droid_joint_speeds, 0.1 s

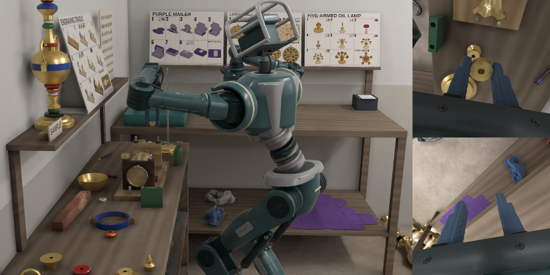R joints 102 77 -75 126 -71 110 -38, 320 -321 955, -1 -1 -100, 100 0 -1, 40. L joints 102 46 -87 109 -78 98 0, 422 179 918, 0 1 -100, 90 44 0, 28. Torso joints 256. Base. Camera -876 1881 1420, 51 -82 -25, -85 -53 1

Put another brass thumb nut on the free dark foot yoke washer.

[0.00, 0.00, 0.00, 0.00, 0.00, 0.00, 0.00, 0.64, 0.06, 0.14, 0.03, 0.15, 0.01, 0.01, 0.21, 1.00, 0.000, 0.000, 0.000, 0.00]
